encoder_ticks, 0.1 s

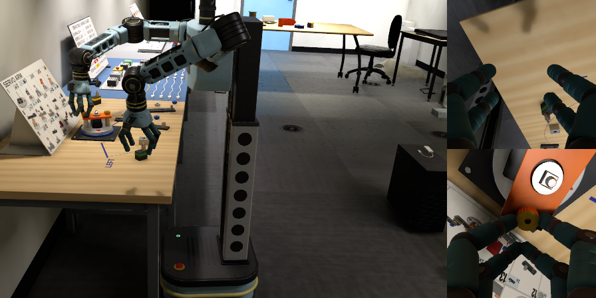R joints 92 12 -108 70 -83 70 106, 542 -18 96, 6 6 -100, -66 75 1, 17, tips 18 -10 129, 19 23 131, -19 4 130, -19 -5 130. L joints 30 120 -55 123 114 -62 163, 279 439 136, -6 -17 -98, 94 -34 0, 54, tips 19 35 131, 19 -35 131, -19 -35 131, -19 35 131. Torso joints 702. Base. Camera 201 1788 674, -12 -92 -37, -99 11 6
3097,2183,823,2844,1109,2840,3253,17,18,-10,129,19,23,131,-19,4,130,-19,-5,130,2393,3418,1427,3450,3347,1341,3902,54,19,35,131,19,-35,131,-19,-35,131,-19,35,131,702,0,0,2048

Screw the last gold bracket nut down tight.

3102,2181,816,2850,1102,2841,3325,2,18,7,119,19,-20,105,-19,-29,103,-19,29,102,2393,3418,1427,3450,3347,1341,3902,54,19,35,131,19,-35,132,-19,-35,132,-19,35,132,702,0,0,2048
